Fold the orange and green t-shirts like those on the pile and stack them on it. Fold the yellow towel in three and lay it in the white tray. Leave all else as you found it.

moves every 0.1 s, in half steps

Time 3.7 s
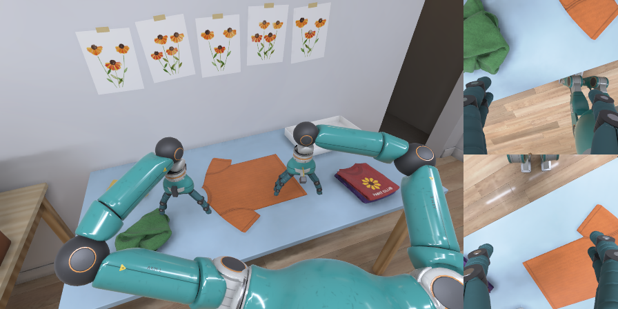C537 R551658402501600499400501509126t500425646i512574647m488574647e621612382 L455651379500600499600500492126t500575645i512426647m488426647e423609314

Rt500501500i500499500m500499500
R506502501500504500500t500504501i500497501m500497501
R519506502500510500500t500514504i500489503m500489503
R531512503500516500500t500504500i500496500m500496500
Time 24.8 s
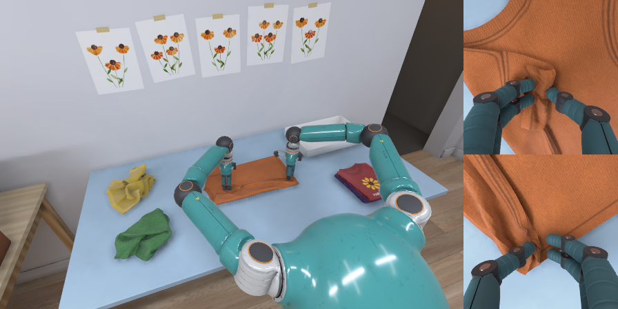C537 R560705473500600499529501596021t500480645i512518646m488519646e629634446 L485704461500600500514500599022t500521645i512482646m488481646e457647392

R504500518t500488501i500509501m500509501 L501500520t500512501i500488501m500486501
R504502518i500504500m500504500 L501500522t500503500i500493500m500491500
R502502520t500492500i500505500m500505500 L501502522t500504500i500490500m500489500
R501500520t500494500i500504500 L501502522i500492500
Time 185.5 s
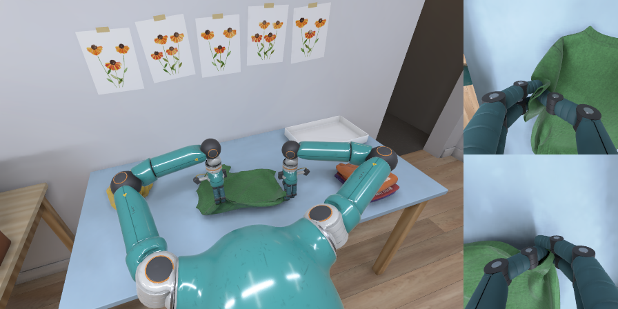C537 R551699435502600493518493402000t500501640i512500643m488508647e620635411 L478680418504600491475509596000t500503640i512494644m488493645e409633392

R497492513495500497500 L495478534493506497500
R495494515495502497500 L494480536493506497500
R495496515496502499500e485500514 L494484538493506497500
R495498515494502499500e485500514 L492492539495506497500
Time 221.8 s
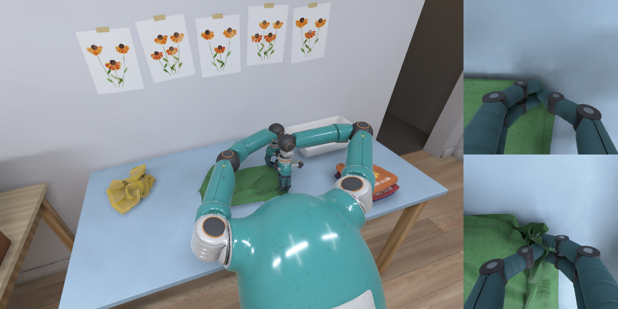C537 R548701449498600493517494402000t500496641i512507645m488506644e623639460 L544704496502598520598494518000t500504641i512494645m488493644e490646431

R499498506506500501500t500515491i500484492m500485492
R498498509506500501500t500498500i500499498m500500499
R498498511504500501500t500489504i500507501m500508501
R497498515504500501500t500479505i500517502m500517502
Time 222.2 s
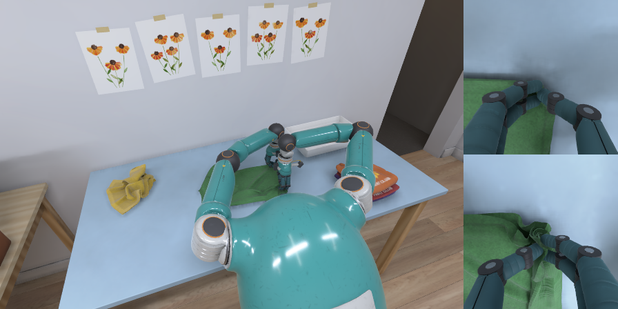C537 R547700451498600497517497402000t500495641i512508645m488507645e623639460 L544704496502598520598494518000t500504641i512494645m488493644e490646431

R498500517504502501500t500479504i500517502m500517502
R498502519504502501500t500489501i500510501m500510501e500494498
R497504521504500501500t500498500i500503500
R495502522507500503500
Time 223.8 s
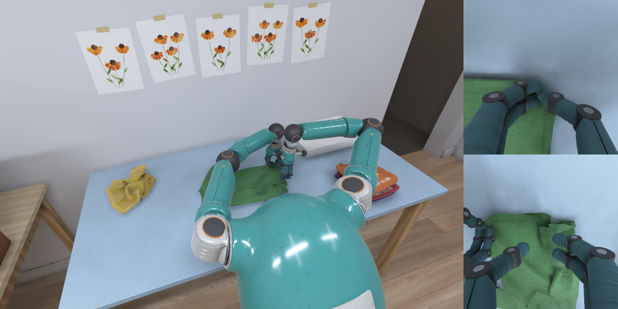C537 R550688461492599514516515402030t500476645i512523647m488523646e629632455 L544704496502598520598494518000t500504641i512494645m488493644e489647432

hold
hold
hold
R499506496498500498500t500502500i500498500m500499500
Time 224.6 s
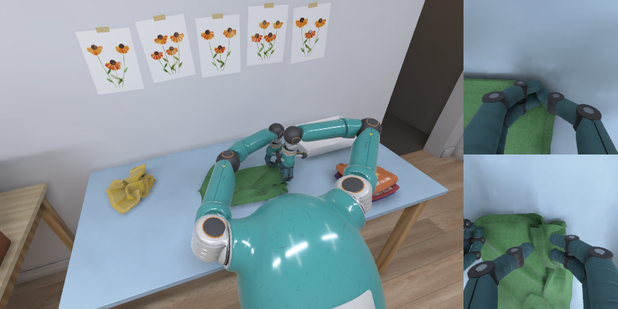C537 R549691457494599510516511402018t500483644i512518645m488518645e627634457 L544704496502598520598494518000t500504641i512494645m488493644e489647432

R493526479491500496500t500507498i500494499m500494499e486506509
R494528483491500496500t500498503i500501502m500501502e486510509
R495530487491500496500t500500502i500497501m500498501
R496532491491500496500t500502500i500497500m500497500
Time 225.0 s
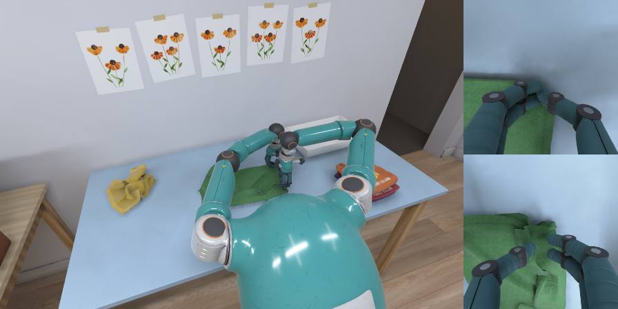C537 R548696453497600505517505402014t500485644i512516646m488516646e624636459 L544704496502598520598494518000t500504641i512494645m488493644e490647432

R499534496493500495500t500517493i500485495m500485495
R500528498497500497500t500503499i500497499m500497499
R500518500497500497500t500495503i500503502m500504502
R500508500i500507503
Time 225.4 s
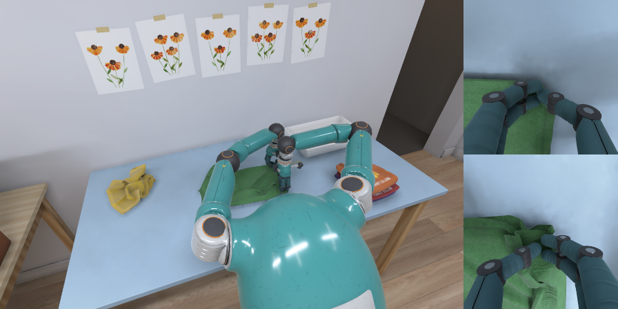C537 R548703452500600500517500401003t500490643i512510645m488510645e622639460 L544704496502598520598494518000t500504641i512494645m488493644e490646432

hold
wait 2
Rt500499500
R500502500
hold
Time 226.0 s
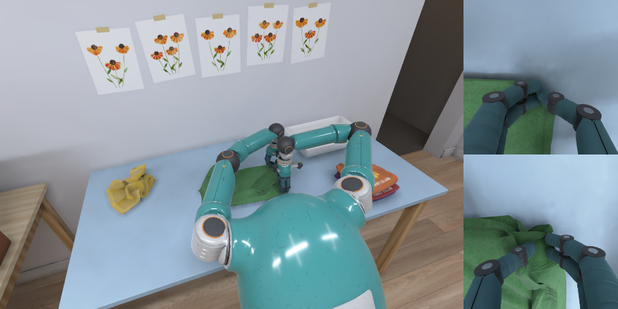C537 R548703452501600500517500401012t500485646i512514647m488514647e622639461 L544704496502598520598494518000t500504641i512494645m488493644e490646432

R500502500
R500502500
hold
R500502500
R502504498
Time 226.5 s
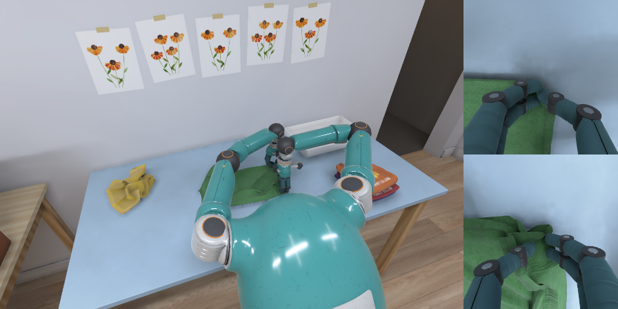C537 R548704452501600500517500401012t500485646i512514647m488514647e622640461 L544704496502598520598494518000t500504641i512494645m488493644e490646432

R503504493
R502502491
R502502489
R502502489
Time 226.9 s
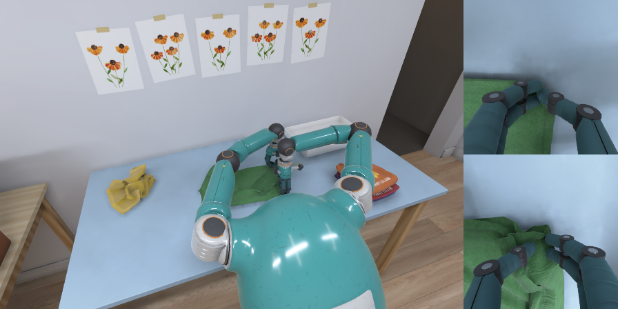C537 R548704450501600500516500401012t500485646i512514647m488514647e622640461 L544704496502598520598494518000t500504641i512494645m488493644e490646432

R502502489
R502502489
R502502489
R502502489
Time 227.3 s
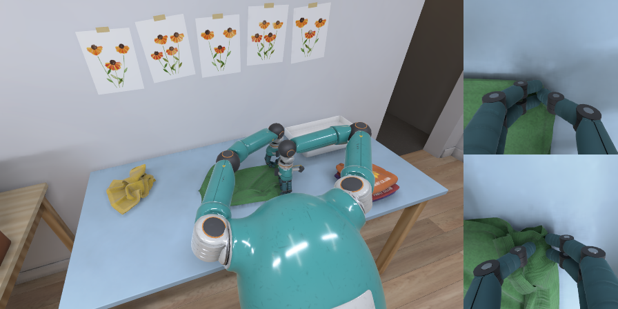C537 R549705448501600500516500401012t500485646i512514647m488514647e622640461 L544704496502598520598494518000t500504641i512494645m488493644e490646432

R502502489
R502502489
R502502489
R500502492
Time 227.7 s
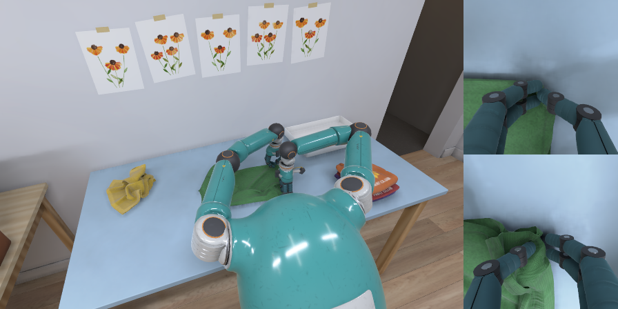C537 R549705445501600500517500401012t500485646i512514647m488514647e622640461 L544704496502598520598494518000t500504641i512494645m488493644e490646432

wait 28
Lt500481488i500516491m500517491
Lt500495497i500505497m500506497
Lt500509503i500493501m500494501
Lt500513504i500490502m500491502
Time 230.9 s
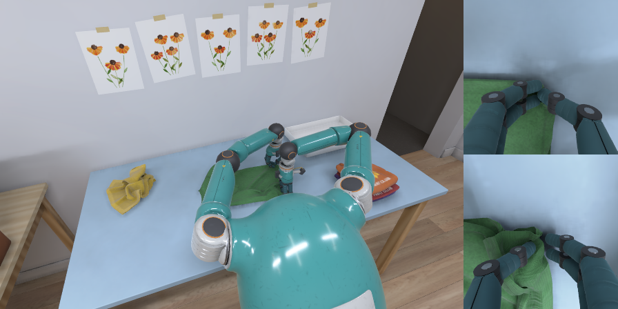C537 R549705445501600500517500401012t500485646i512514647m488514647e622640461 L544704496502598520598494518000t500506642i512493645m488492645e490646432

Lt500514504i500490502m500491502
Lt500507502i500495502m500495502
Lt500507501i500493501m500493501
Lt500505500
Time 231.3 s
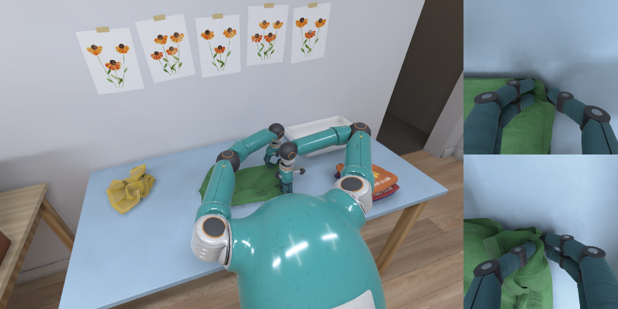C537 R549705445501600500517500401012t500485646i512514647m488514647e622640461 L544704496502598520598494518018t500519646i512483647m488483647e490646432

R500492500 L500494500
R500480500t500499500i500501500m500501500 L500490500t500500499i500499500m500499500
R502466500 L498476498498498500500t500501500i500499500m500499500
R502454502t500499500i500501500 L496462499496492499500i500499500m500499500
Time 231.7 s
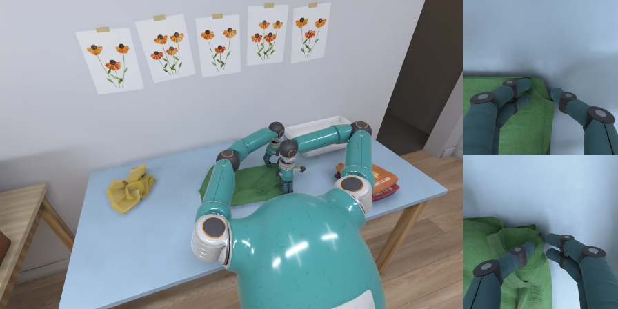C537 R549701445501600500517500401014t500484646i512515647m488515647e622638460 L543702496502598519598494518025t500522645i512479647m488479647e490645431

R505450505t500498500i500502500m500502500 L490452500496488499500t500502500i500498499m500498499
R508452506t500499500m500501500 L484452500494488499500t500501500m500499500
R508462508t500497500i500503500m500503500 L478458501494486499500t500501500i500498500m500498500
R509472510t500499500i500501500m500501500 L471468500494482499500t500501500
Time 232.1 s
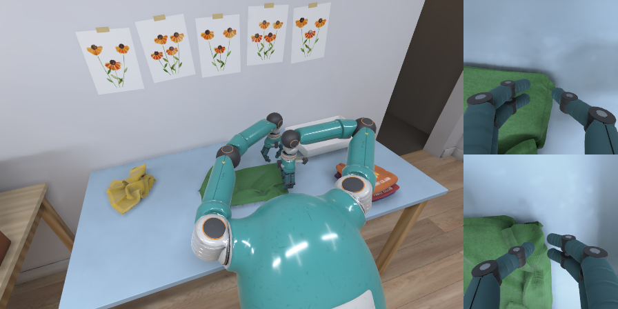C537 R550692446500600500517500401016t500483646i512516647m488516647e624633458 L541692496502599516596494526028t500523645i512478646m488478647e490640431

R508482517t500498500i500502500m500502500 L466478502496480499500
R505490523500502500500 L458488503496476499500t500501500
R504494528t500498500i500502500m500502500 L451496503496476499500
R503496532t500499500 L446498504496480499500
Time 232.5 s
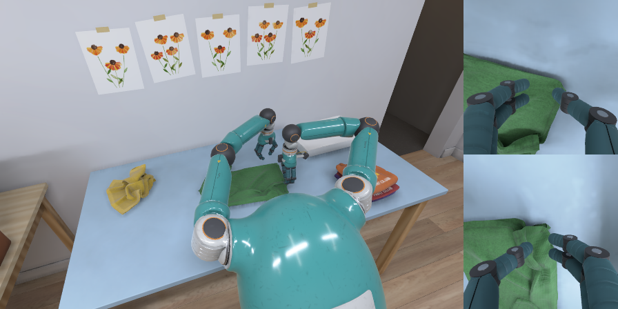C537 R552688451500600499516499401021t500480646i512519647m488518647e626633457 L531688496500599512590495544030t500524645i512477647m488477647e484638431

R504498534500502500500t500498500i500502500m500502500 L444496507496482499500
R502498534t500499500i500501500 L446496506496482499500
R499498533t500499500i500501500e500492498 L448498504496482499500
R499498533t500499500i500501500e498492498 L446498504496484499500i500499500
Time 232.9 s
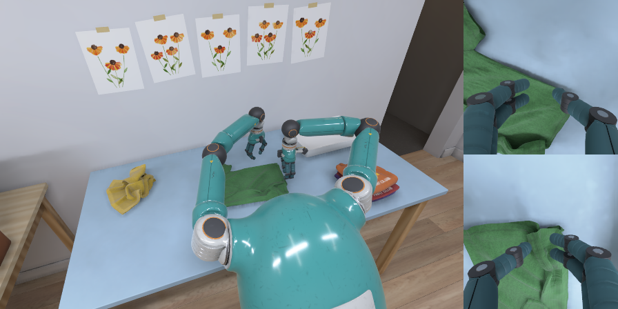C537 R552688459500600499515499401024t500479646i512520647m488520647e627633457 L519688497499600509583495556030t500524645i512477647m488477647e476638432

R500498535502502500500m500501500e498504502 L444498505496484499500
R498498535e497508505 L446498504496482501500
R493498534500502502500t500499500i500501500m500502500e493502504 L448498504496482501500
R493500534 L445502502496480499500
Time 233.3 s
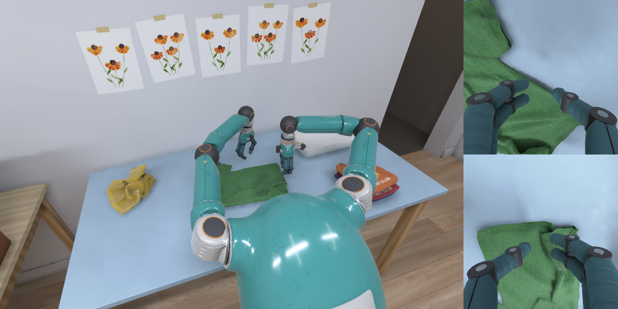C537 R552687465500600500514500401026t500478646i512521647m488521647e626633458 L509687498499600506576497565031t500524645i512476647m488477647e470638431

R490498535 L445500502498480498500
R488500538502502500500 L447500502498482498500
R488502538 L447502500498484498500
R488504538500502500500 L447502500498484498500
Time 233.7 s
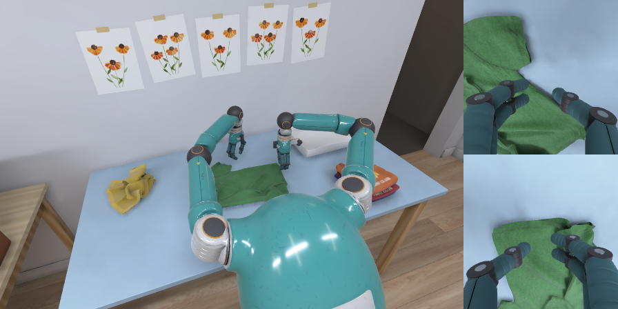C537 R549687474500600500513500401027t500477646i512522647m488522647e623634459 L495687498499600504564498577031t500524645i512476647m488477647e462638430

R487504540500502500500 L447502500498484498500
R485504542500502500500 L444504498496482499500
R483506543500502500500 L444506498496482499500
R481508543 L446508498498482498500
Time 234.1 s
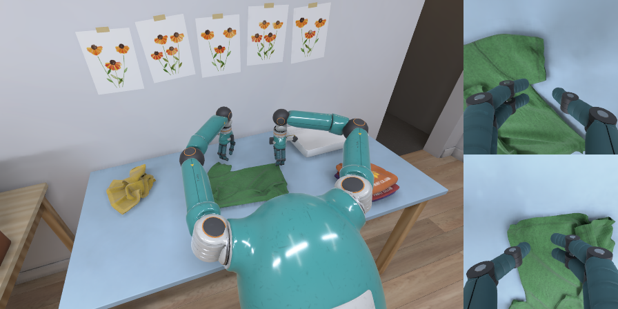C537 R546688484500600499511499401027t500477646i512522647m488522647e617636462 L483688498500600501554499584031t500524645i512476647m488477647e456639428

R484508537502502500500e477500507 L454508498498484500500
R486506528 L467506497498486500500
R492502518 L481504498
L494502499500498500500
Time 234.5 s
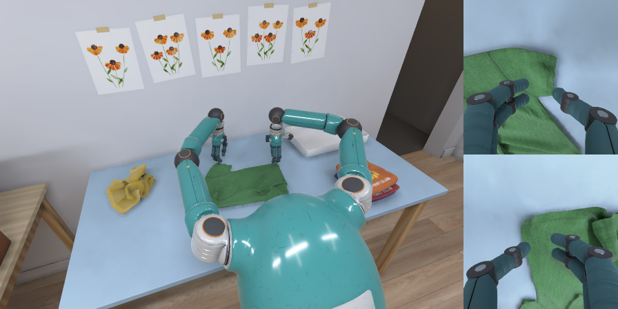C537 R543690490500600500510500401027t500477646i512522647m488522647e613637463 L475690497500600500545500589031t500524645i512476647m488477647e452640427

R500500500 L500500500
hold
hold
R500504502 L500504502
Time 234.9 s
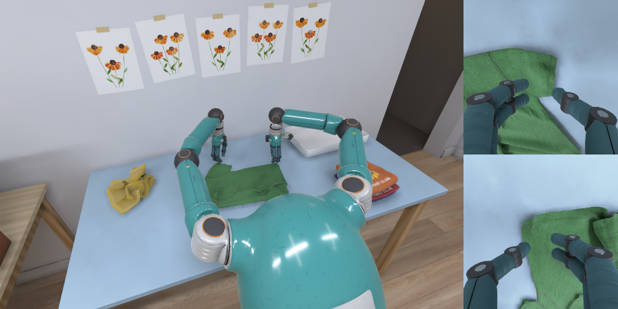C537 R543690490500600500510500401027t500477646i512522647m488522647e613637463 L475690497500600500545500589031t500524645i512476647m488477647e451640427

R499510504m500499500 L501510504
R499518506498498500500 L499518504500498500500
R498524509t500501500i500499500 L499524506i500501500
R498526511500498500500 L499526506500498500500
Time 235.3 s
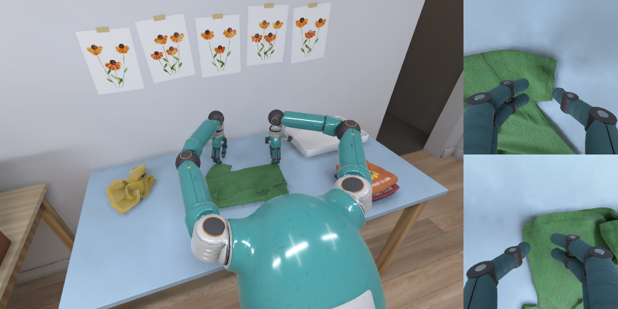C537 R543694492500600500511500401026t500478646i512521647m488522647e612639464 L475694498500600500544500590031t500524645i512476647m488477647e452642427

R498528511502496500500m500499500 L499526506500498500500
R498528511500496500500 L497526507500498500500
R498528511500496500500t500501500i500499500m500498500 L497528507500498500500t500499500m500501500
R500526510 L497526507500498500500
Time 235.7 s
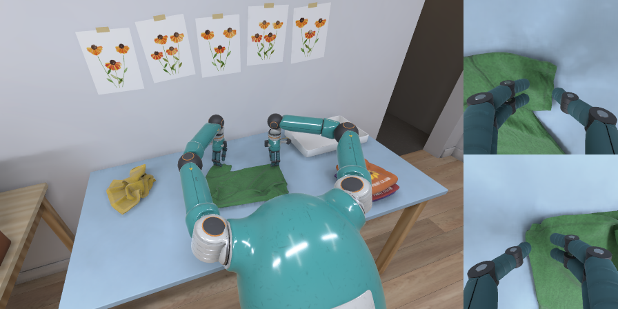C537 R543700494500600500514500401024t500479646i512520647m488520647e611642464 L475700500500600500542500591030t500524645i512477647m488477647e454645428

R500526510500498502500 L500526508500498500500
R498522509500498502500 L499522506
R499518506500498500500 L499516504
R498510502 L498510502500498500500
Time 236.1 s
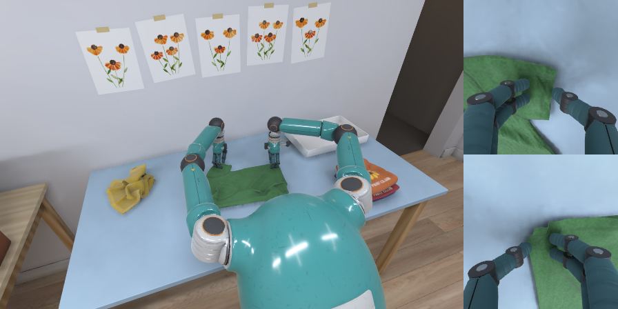C537 R543705496500600500516500401023t500479646i512520647m488519647e611644465 L474704501500600500542500591029t500524645i512477647m488478647e456647429

R500504500
hold
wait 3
R500502500 L500500500
R500504500 L500504500
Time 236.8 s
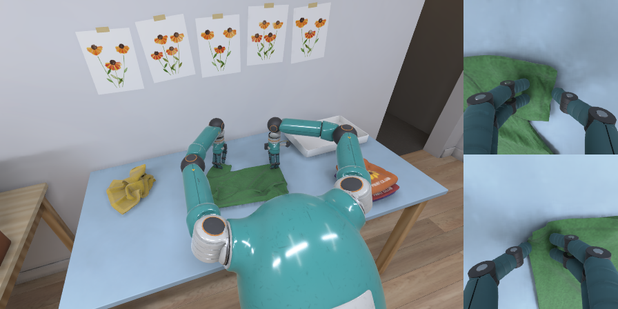C537 R543705496500600500515500401023t500479646i512520647m488519647e611645465 L474704501500600500541500591029t500524645i512477647m488478647e456647429

R500506500 L500506500
R500506500 L500506500
R500506500 L502506500
R500506500 L500506500
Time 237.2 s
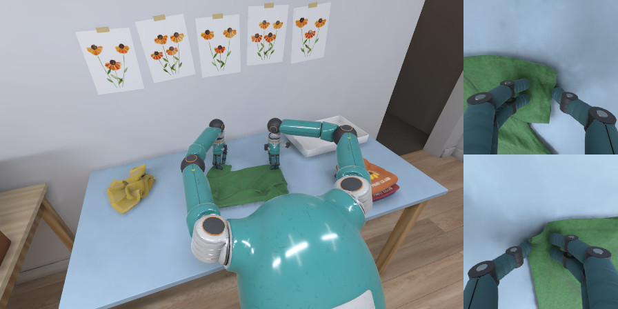C537 R542706496500600500516500401023t500479646i512520647m488519647e611645465 L474706501500600500541500591029t500524645i512477647m488478647e456648429

R500506500 L500506500
R500506500t500502500i500498500m500498500 L500508500t500498500i500502500m500502500
R500506500t500504499i500497499m500496499 Lt500495499i500504499m500504499
R500508498t500509497i500493498m500492498 L500506498t500487496i500510497m500510497
Rt500516493i500488496m500487495 L499506496t500478491i500517494m500517494
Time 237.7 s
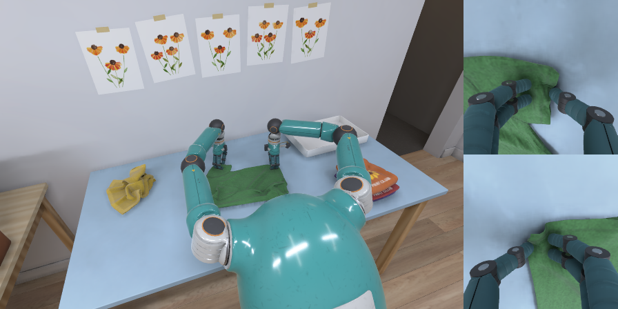C537 R542707495499600500516500401018t500482645i512518646m488517646e611645465 L474706501500600500541500591023t500520645i512479646m488480646e455648429

R502504498t500519492i500485495m500485494 L497506497t500474487i500521492m500521492
R502504498t500517492i500485495m500485494 L497504497t500480489i500518493m500518493
R501504496m500489496 L497502497t500489495i500511497m500511496
R501504496t500512494 L497502495t500490496m500510497
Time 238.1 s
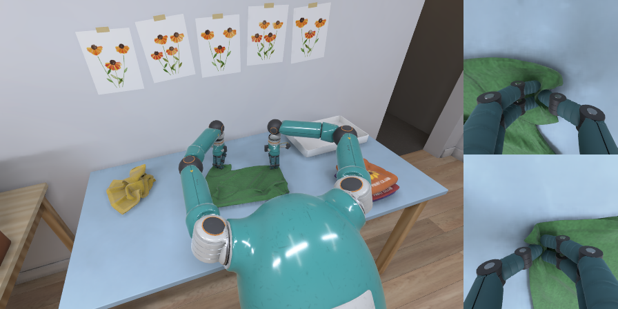C537 R543707495500600500515500401000t500493641i512507643m488507643e611646465 L474707500500600500541500591000t500505640i512492642m488493643e454649428

R501504496m500489496 L497504495
R501506496t500516492i500488495m500486494 L497506497t500484492i500513494m500514494
R501506496t500518490i500487494m500485493 L497506497i500514494m500514494
R501506496t500522487i500483492m500482491 L497506495t500479488i500518492m500518492
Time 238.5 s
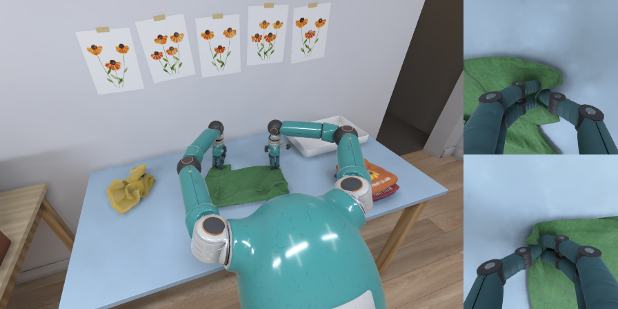C537 R543707494499600500516500401000t500493641i512506643m488507644e612646465 L474707499500600500541500591000t500505641i512493643m488493643e452649428

Rt500523486i500482491m500481490 L497508495t500479487i500518491m500518491
R502506498 L497508497t500478486i500519490m500519490
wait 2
L500506498
hold
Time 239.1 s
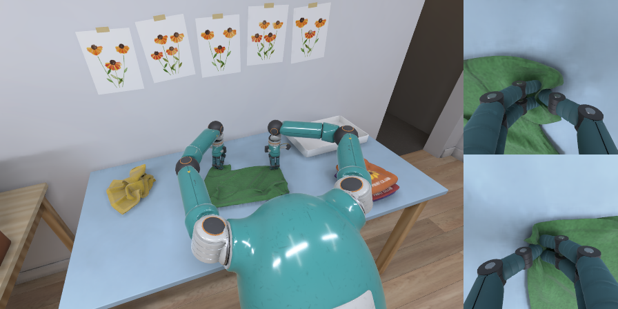C537 R543707493499600500516500401000t500494641i512506643m488507644e612646465 L473706498500600500541500591000t500505641i512493644m488494644e451649427

R502508500
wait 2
R502504498 L499500494500498502500
R503500495502498500500 L499492488502494502500
R505494493 L502480481502488502500
